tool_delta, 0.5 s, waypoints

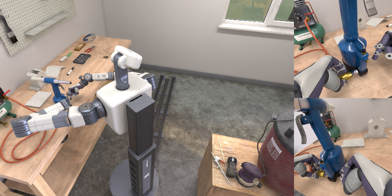R -612 1045 1172, -17 65 -74, -97 0 23, 0, tips 21 44 80, 17 50 125, 6 44 74, -10 40 66, -22 38 59. L -641 1074 1052, 8 92 39, 98 0 -21, 15, tips 8 -29 124, 23 -59 126, 5 -58 127, -13 -55 121, -27 -54 109. Base. Camera 1116, 1 66 75, 100 -1 0

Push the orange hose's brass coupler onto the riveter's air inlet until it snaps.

R501499490t500500499i500499500m500500500r500500500l500500501 L494501501500499500485t511459482i497521491m500515493r500504499l500501500 B500500500
